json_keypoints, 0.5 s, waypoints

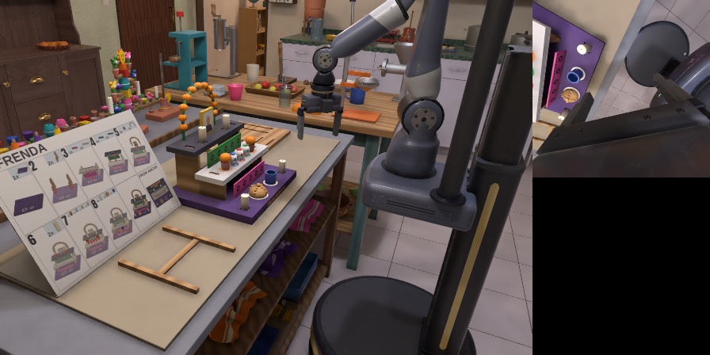R 332 81 190, -1 0 -100, -69 -72 0, 110. Base. Camera -2 1199 595, 37 -82 -44, -90 -43 4
{"arm": {"points": [333.0, 81.0, 310.0, 377.4, 128.2, 189.8, 287.1, 34.7, 190.1]}, "base": [0.0, 0.0, 0.000]}

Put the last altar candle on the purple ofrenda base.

{"done": true}
